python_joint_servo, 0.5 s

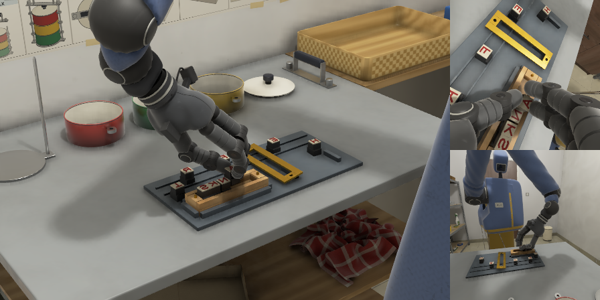R joints 125 -6 -129 110 -73 44 -11, 547 -19 889, -26 -55 -80, -90 -16 40, 4, tips 0 -15 176, 15 8 176, -15 16 178. Torso joints 568. Camera -165 803 1465, 59 -67 -45, -76 -65 -2
arm.servo_j([2.180, -0.112, -2.248, 1.928, -1.280, 0.764, -0.194])
arm.gripper.move(0.004)
arm.move_thumb(0.000, -0.015, 0.176)
arm.move_index(0.015, 0.008, 0.176)
arm.move_middle(-0.015, 0.016, 0.178)
torso.move(0.568)

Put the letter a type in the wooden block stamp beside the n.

arm.servo_j([2.160, -0.121, -2.260, 1.925, -1.261, 0.744, -0.176])
arm.gripper.move(0.000)
arm.move_thumb(0.000, -0.010, 0.174)
arm.move_middle(-0.015, 0.008, 0.176)
